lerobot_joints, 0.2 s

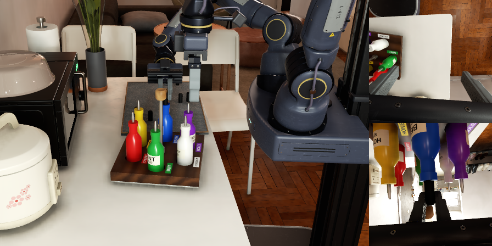R joints 34 61 45 105 13 35 -110, 438 15 928, -8 91 -41, -100 -9 0, 15. L joints 0 -2 -16 99 -20 78 -12, 349 382 1110, 0 0 -100, 0 100 0, 110. Torso joints 529. Base. Camera 348 1308 1474, 2 -90 -44, -100 -3 2
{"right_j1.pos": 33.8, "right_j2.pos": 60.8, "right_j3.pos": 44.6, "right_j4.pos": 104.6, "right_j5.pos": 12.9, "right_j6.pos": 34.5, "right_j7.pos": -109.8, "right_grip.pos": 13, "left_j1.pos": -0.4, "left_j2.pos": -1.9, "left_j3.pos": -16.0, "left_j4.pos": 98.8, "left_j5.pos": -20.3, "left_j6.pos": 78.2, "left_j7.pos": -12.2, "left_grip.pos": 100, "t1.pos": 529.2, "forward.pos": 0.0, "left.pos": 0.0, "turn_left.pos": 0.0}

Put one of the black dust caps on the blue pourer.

{"right_j1.pos": 33.8, "right_j2.pos": 61.2, "right_j3.pos": 44.4, "right_j4.pos": 104.5, "right_j5.pos": 12.8, "right_j6.pos": 34.4, "right_j7.pos": -110.0, "right_grip.pos": 25, "left_j1.pos": -0.4, "left_j2.pos": -1.9, "left_j3.pos": -16.0, "left_j4.pos": 98.8, "left_j5.pos": -20.3, "left_j6.pos": 78.2, "left_j7.pos": -12.2, "left_grip.pos": 100, "t1.pos": 529.4, "forward.pos": -0.1, "left.pos": 0.0, "turn_left.pos": 0.0}
